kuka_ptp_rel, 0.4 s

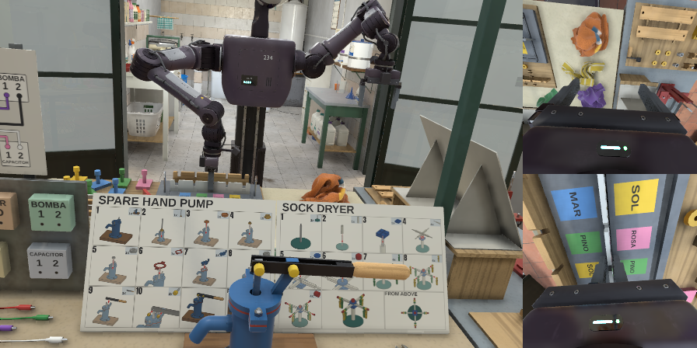R joints 87 41 -121 115 -60 -15 -110, 360 -165 64, 0 0 -100, 100 1 0, 13. L joints -2 136 6 108 -75 44 118, 401 409 421, 0 0 -100, 0 100 0, 110. Torso joints 830. Base. Camera 1864 -144 664, -94 10 -34, 8 99 8

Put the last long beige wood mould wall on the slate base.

R: PTP_REL {A1 1.50, A2 0.66, A3 0.86, A4 1.76, A5 -1.72, A6 0.86, A7 1.24}
R: GRIP(20.7)
L: PTP_REL {A1 0.21, A2 -0.08, A3 -0.09, A4 0.14, A5 -0.05, A6 -0.05, A7 0.00}
